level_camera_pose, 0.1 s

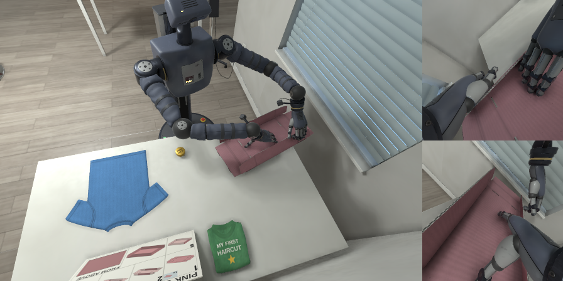R 306 896 556, 0 100 -1, 89 1 45, 96, tips 19 -33 112, 25 135 106, 8 143 112, -16 136 106, -37 122 88. L 484 860 607, 0 100 -1, -29 1 96, 0, tips 65 -96 79, 23 -84 106, 5 -85 111, -12 -103 122, -32 -102 103. Base. Camera 1677, 4 85 53, 100 -5 0
R577724389500600499589501545096t500500500i500500500m500500500r500500500l500500500 L621715402500600499471501596000t500500500i500500500m500500500r500500500l500500500 B500500500

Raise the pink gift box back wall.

R576728388497600498589504545096t501500500m498496504l500500501 L621717402500600500471500596000t499500500i500502500m500501500l500501500
